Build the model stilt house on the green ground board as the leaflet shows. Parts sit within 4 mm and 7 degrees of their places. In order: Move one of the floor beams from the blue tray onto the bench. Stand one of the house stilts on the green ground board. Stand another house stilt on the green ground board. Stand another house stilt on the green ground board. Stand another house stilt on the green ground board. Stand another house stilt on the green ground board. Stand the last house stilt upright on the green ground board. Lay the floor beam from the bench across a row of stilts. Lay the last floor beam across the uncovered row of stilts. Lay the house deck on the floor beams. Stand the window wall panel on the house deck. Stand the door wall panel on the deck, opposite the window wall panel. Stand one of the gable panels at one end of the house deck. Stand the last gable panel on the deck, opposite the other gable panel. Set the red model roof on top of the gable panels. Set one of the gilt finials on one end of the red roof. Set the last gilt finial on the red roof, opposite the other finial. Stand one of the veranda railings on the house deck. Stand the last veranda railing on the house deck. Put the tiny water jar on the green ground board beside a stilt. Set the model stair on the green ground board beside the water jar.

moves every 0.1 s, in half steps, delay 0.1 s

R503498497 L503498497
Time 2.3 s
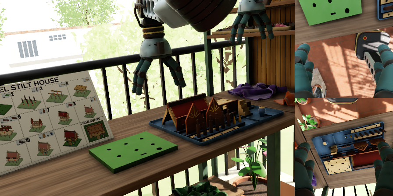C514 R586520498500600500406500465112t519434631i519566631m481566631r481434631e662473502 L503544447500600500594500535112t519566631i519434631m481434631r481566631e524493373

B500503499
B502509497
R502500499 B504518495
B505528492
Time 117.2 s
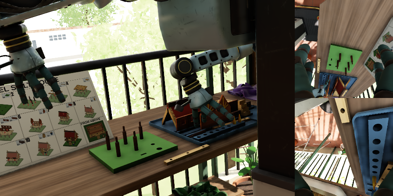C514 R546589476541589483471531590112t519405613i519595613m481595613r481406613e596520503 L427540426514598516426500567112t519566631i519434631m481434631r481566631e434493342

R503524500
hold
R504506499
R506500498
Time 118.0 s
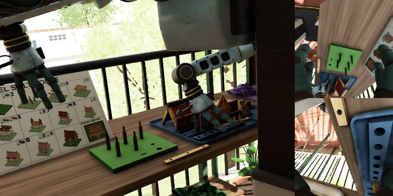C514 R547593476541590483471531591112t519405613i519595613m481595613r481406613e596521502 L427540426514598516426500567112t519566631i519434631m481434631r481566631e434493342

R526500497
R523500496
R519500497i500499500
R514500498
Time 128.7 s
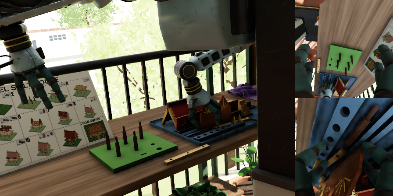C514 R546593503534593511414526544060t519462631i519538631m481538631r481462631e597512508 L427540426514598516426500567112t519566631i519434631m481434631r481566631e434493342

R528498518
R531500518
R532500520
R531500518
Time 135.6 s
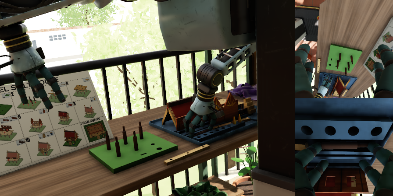C514 R536599500481594528418500443076t519456631i519548631m481538631r481461631e608507507 L427540426514598516426500567112t519566631i519434631m481434631r481566631e434493343

hold
Ri500495500
hold
Ri500493501m500499500r500501500
Rt500504500i500492501
hold
Rm500499500
Ri500493500
R503496500
R503490500i500494500m500501500
R500484500t500503500r500499499
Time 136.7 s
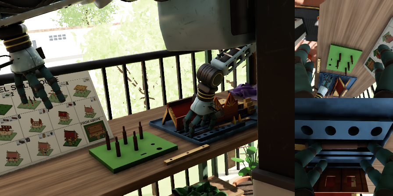C514 R536598500481594528418500443076t519456631i519548631m481539631r481460631e608507507 L427540426514598516426500567112t519566631i519434631m481434631r481566631e434493343

R500478500
R502476499r500499500
R502478499m500501500
Ri500495500
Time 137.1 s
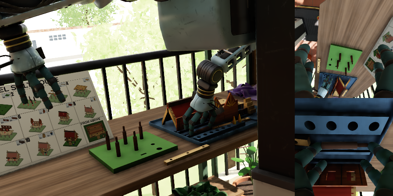C514 R536595500481594529418500443076t519456631i519548631m481539631r481459631e608506507 L427540426514598516426500567112t519566631i519434631m481434631r481566631e434493343

R502492499
Rt500504500i500493501m500499500r500501500
Ri500492501m500498500r500502500
Rt500505500
hold
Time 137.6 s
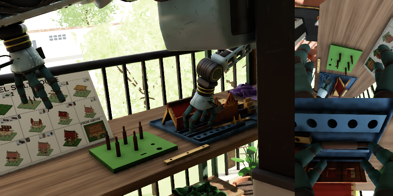C514 R536594500481594528417500443076t519456631i519548631m481539631r481459631e609505507 L427540426514598516426500567112t519566631i519434631m481434631r481566631e434493342

R499498496t500504500i500494500m500501500r500499500
R498496491r500499500
R493494480500502500500
R489492468t500503500i500494500r500499500
R483492454m500501500
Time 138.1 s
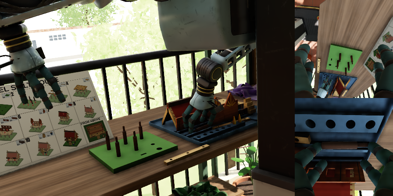C514 R535593499481594529417500444076t519456631i519548631m481539631r481459631e609506507 L427540426514598516426500567112t519566631i519434631m481434631r481566631e434493342

R478496445498502501500
R477500444500504500500i500495501r500499500
R478504448
R483506457
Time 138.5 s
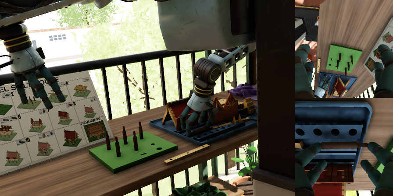C514 R532593491481594529417500445076t519456631i519548631m481540631r481459631e605510507 L427540426514598516426500567112t519566631i519434631m481434631r481566631e434493343

R488508471t500504500i500493500m500499500r500501500
R495508481t500505500i500491500m500497500r500503500
R498508491498500501500i500490500r500504500
R499506496i500492500m500498500r500502500
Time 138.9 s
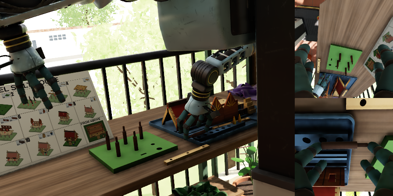C514 R529594486482594529416501446076t519456631i519548631m481539631r481459631e601514506 L427540426514598516426500567112t519566631i519434631m481434631r481566631e434493343

R500504497i500493500m500501500
Rt500504500i500494500r500498500
R502502499
Ri500494501m500502500
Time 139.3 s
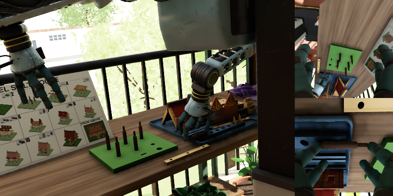C514 R529595485481594528416500446076t519456631i519548631m481538631r481460631e601515505 L427540426514598516426500567112t519566631i519434631m481434631r481566631e434493342

Rt500503501r500498500
Ri500495501
hold
Rt500505500i500491500m500498500r500502500
Rt500502500i500495500m500499500r500501500
R503500500500500500500t500500499i500501500m500501500r500501500
Rt500498500i500503500m500503500r500497500
Rt500496500i500504500m500505500r500495500
Rt500489500i500510500m500514500r500487500
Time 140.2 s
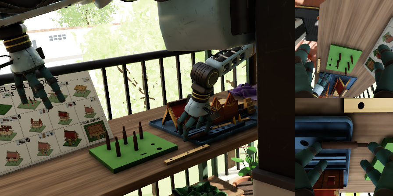C514 R529595485482594529416500446078t519455631i519550631m481540631r481460631e601515505 L427541426514598516426500567112t519566631i519434631m481434631r481566631e434493343

Rt500489500i500507500r500488500
Rt500494500i500502500
Rt500499500i500498500
hold
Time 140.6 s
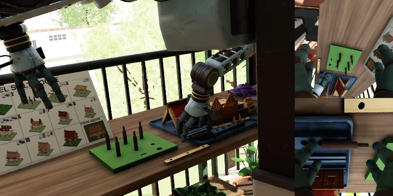C514 R529595485482594528416500446096t519445631i519557631m481552631r481448631e601515505 L427540426514598516426500567112t519566631i519434631m481434631r481566631e434493343

R500496500t500501500
R500490500
R502482499
R502472499
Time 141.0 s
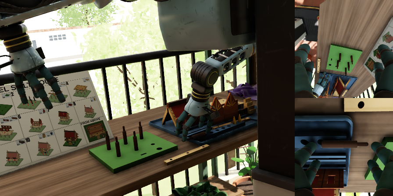C514 R529594486482594529416500446093t519446631i519554631m481553631r481446631e601515505 L427540426514598516426500567112t519566631i519434631m481434631r481566631e434493342

R502462499
R503462500
hold
hold
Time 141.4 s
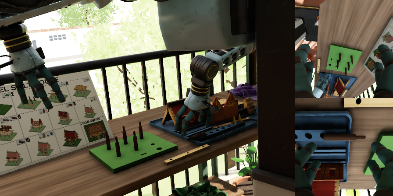C514 R529589486482594528416500446093t519446631i519554631m481553631r481446631e602513506 L427540426514598516426500567112t519566631i519434631m481434631r481566631e434493342

hold
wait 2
R502492499500502500500
R502486499501506502500t500506500i500494500m500494500r500505500
R500482497505514503500t500513500i500488500m500488500r500511500
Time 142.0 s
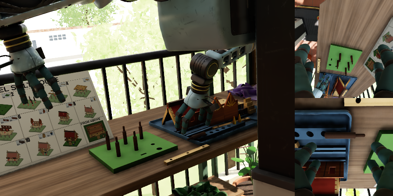C514 R529588486482594528416500446093t519446631i519554631m481553631r481446631e602512507 L427540426514598516426500567112t519566631i519434631m481434631r481566631e434493343

R502482496509528505500i500488500m500488500r500511500e483512498
R501488492514546507500t500512500i500488500m500488500r500511500
R501494492519562507500t500512500i500488500m500488500r500511500
R501498489524576506500t500512500i500488500m500488500r500511500
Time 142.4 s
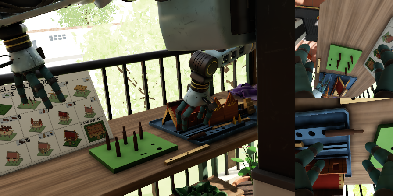C514 R529585485484593534410500457068t519459631i519543631m481542631r481457631e600514506 L427540426514598516426500567112t519566631i519434631m481434631r481566631e434493342

R500500487528586505500t500512500i500488500m500488500r500511500
R500500487530590501500t500512500i500488500m500488500r500512500
R498500486530588498500t500511500i500488500m500488500r500512500e402554464
R497502484527582495500t500505500i500489500m500494500r500512500e354494510
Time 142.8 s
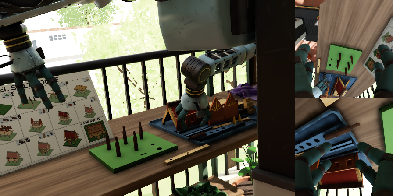C514 R529585484500587550400500499040t519474631i519529631m481528631r481469631e591525500 L427540426514598516426500567112t519566631i519434631m481434631r481566631e434493343

R498500488526578494500t500504500i500495500m500494500r500506500e331448534
R500498497526576491500t500501500m500498500e334428535
R503496503527580485500t500505499i500495498m500493498r500506498e354434512
R501496502524584482500t500501500i500499500m500499500r500502500e380450493
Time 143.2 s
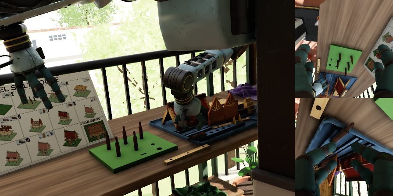C514 R529586482525579556409500541024t519480631i519520631m481520631r481479632e568522502 L427541426514598516426500567112t519566631i519434631m481434631r481566631e434493343

R500502497522582482500t500504499i500494498m500494498r500507498e409470482
R499508496517572483500t500499501i500500501m500501501r500500501e437486477
R500510497511556488500r500499500e459496479
R500510497506538492500i500502501m500502501e473498486
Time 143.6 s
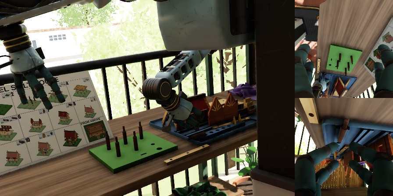C514 R530586482555568548434500575017t519483631i519517630m481516630r481484630e552517500 L427541426514598516426500567112t519566631i519434631m481434631r481566631e434493342

R502506499503522495500t500499500
hold
hold
hold
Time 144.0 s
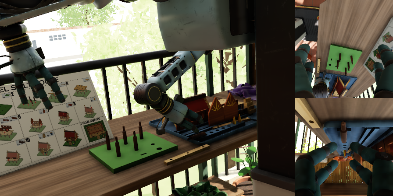C514 R530587481565564540447500585021t519481631i519518631m481518631r481481631e549516499 L427541426514598516426500567112t519566631i519434631m481434631r481566631e434493342

hold
R503506500498498504500
R504514502497496505500e497492503
R506526501e489490499
R503536500e479488494
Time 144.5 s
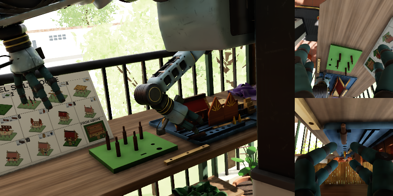C514 R530588481564565540447500585021t519481631i519518631m481518631r481481631e549516499 L427540426514598516426500567112t519566631i519434631m481434631r481566631e434493342

R503536500e478492490
R501528502e481494490
R503518500e488496495
R503508500
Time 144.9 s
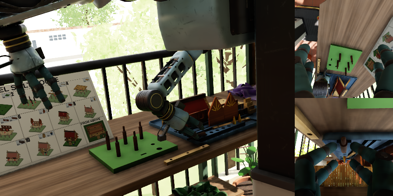C514 R530594481564566540446501584021t519481631i519518631m481518631r481481631e546515497 L427541426514598516426500567112t519566631i519434631m481434631r481566631e434493342

hold
Rt500505500i500495500m500495500r500504500
hold
Rt500506500i500495500m500495500r500504500
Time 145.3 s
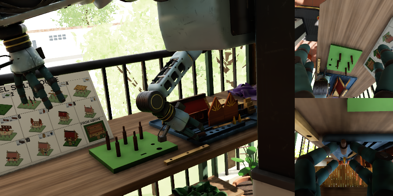C514 R530594481564566540446500584018t518483631i519517631m481516631r481483631e545514497 L427540426514598516426500567112t519566631i519434631m481434631r481566631e434493342

Rt500506500i500494500m500495500r500504501
Rt500506500i500494500m500495500r500504501
Rt500506500i500493499m500495500r500505500
Rt500500499i500498499m500495500r500506500
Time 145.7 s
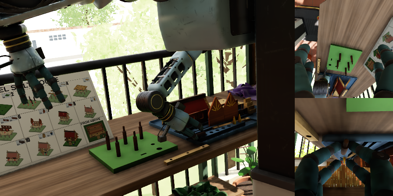C514 R530594481564566540446500584010t518489632i519515633m481511631r481487632e545514497 L427541426514598516426500567112t519566631i519434631m481434631r481566631e434493342

Rm500495500r500506500
Rm500495500r500506500
Rt500505498i500492497m500497498r500504498
Rt500510496i500485494m500490494r500510494
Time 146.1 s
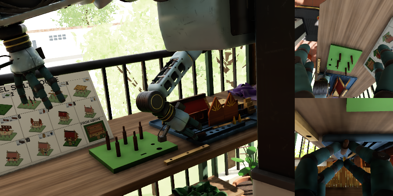C514 R530594482564566540446500584011t518488631i519515632m481506632r481493632e545514497 L427541426514598516426500567112t519566631i519434631m481434631r481566631e434493342

Rt500514494i500478490m500484490r500516490
Rt500513494i500476489m500483490r500517490
Rt500512495
hold
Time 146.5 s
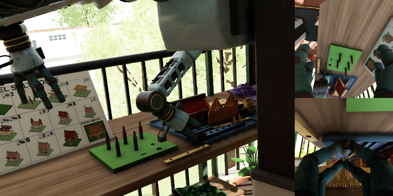C514 R530594482564566540446500584007t518491630i519514632m481505630r481494630e545514497 L427541426514598516426500567112t519566631i519434631m481434631r481566631e434493342

hold
R502488499
R500472497500500503500e496476514
R494448499496500508500t500510496i500480491m500486493r500513493e499454530
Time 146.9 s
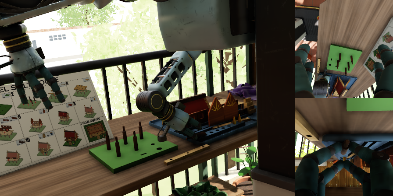C514 R530594481564566540446500584007t518491630i519514632m481505630r481494630e545514497 L427541426514598516426500567112t519566631i519434631m481434631r481566631e434493342

R490434501490498516500t500507497i500486494m500492496r500508496e507440543
R478438502479498531500t500506498i500487495m500493497r500507497
R466454503470496546500t500508497i500485494m500491496r500509496
R451472504458496561500t500509497i500483493m500489495r500511495
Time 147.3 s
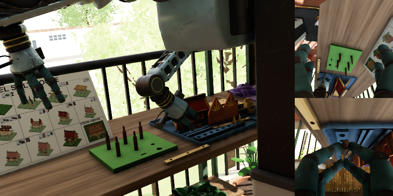C514 R527585481556575536445500584008t518490631i519514632m481505630r481493630e546507503 L427541426514598516426500567112t519566631i519434631m481434631r481566631e434493342

R439484504449494574500t500511495i500481491m500487493r500513493
R433492504443492581500t500512495i500480491m500485492r500515492
R429494505440492587500t500513494i500478490m500484491r500517491
R429496505438492588500
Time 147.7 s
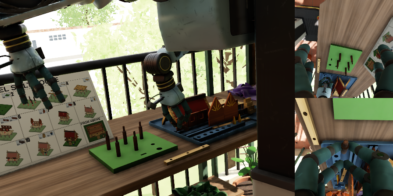C514 R517583481521597514443501582007t518490631i519514632m481505630r481494630e560500513 L427541426514598516426500567112t519566631i519434631m481434631r481566631e434493342

R428496508437492587500
R431498508438492585500
R434502511440492581500
R442514512450494571500
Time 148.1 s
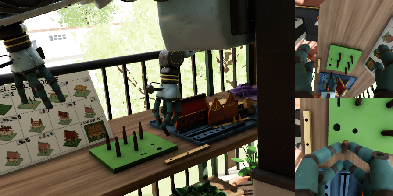C514 R505583481478595480438502579007t518490631i519513632m481505630r481494630e581500516 L427540426514598516426500567112t519566631i519434631m481434631r481566631e434493342

R453524513459498557500
R469532513474502540500
R482532510485502526500
R493524504
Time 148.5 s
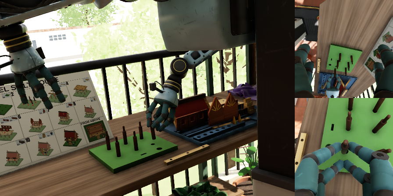C514 R497586482453578460436501577007t518490631i519513632m481505630r481494630e589504514 L427540426514598516426500567112t519566631i519434631m481434631r481566631e434493342

R498514501t500511495i500481491m500487493r500514493
Rt500507497i500487494m500492496r500508496
Rt500506498i500489496m500494497r500506497
hold
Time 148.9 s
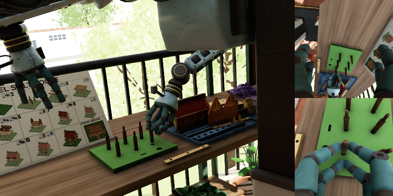C514 R496588482449576459437500577008t518490631i519514632m481505630r481494630e589507513 L427540426514598516426500567112t519566631i519434631m481434631r481566631e434493342

R502500499
hold
R505500496504504499500
R505502493508506501500e497488505
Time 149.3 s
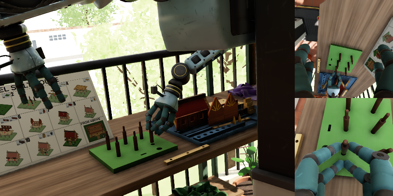C514 R496588482449576459437500577008t518490631i519514632m481505630r481493630e589507513 L427540426514598516426500567112t519566631i519434631m481434631r481566631e434493342

R505502493
R503504495
R503504497
R502506499
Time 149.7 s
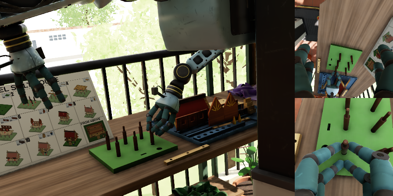C514 R497589481448577463439497579008t518490631i519514632m481505630r481493630e589505513 L427540426514598516426500567112t519566631i519434631m481434631r481566631e434493342

hold
R502504499
R502504499
R502504499
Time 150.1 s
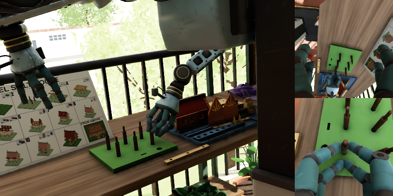C514 R497590481448577463439497579008t518490631i519514632m481505630r481493630e589506513 L427540426514598516426500567112t519566631i519434631m481434631r481566631e434493342

R503504500
hold
R502504499
R502504499
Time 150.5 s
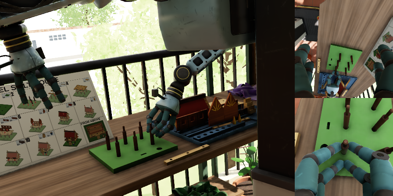C514 R497591482448577463439497579008t518490631i519514632m481505630r481493630e588506513 L427540426514598516426500567112t519566631i519434631m481434631r481566631e434493342

R502506499
R502510499
R502512499
R503512497
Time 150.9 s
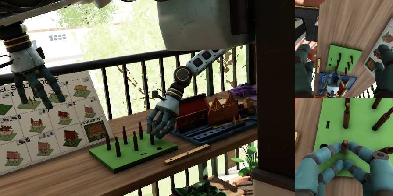C514 R497592481448577463439497579008t518490631i519514632m481505630r481493630e588507513 L427540426514598516426500567112t519566631i519434631m481434631r481566631e434493342

R502508499
hold
hold
hold
Rt500503499i500494498m500497499r500503499
